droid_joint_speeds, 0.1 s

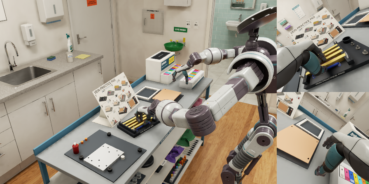R joints 68 65 -64 123 -138 71 -120, 632 -272 131, 0 0 -100, 100 -1 0, 100, tips 22 -2 153, 30 119 155, 6 119 154. L joints 65 76 -75 114 29 -31 57, 652 364 62, 23 -7 -97, -95 21 -24, 21, tips 21 -37 153, 34 -77 155, 9 -79 154. Torso joints 532. Base. Camera -117 1633 1023, 48 -76 -44, -85 -52 -3

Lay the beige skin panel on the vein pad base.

[0.00, 0.00, 0.00, 0.00, 0.00, 0.00, 0.00, 0.16, 0.000, 0.000, 0.000, 0.000, 0.000, 0.000, 0.000, 0.000, 0.000, 0.00, 0.00, 0.00, 0.00, 0.00, 0.00, 0.00, 0.81, 0.000, 0.000, 0.000, 0.000, 0.000, 0.000, 0.000, 0.000, 0.000, 0.000, 0.000, 0.000, 0.00]
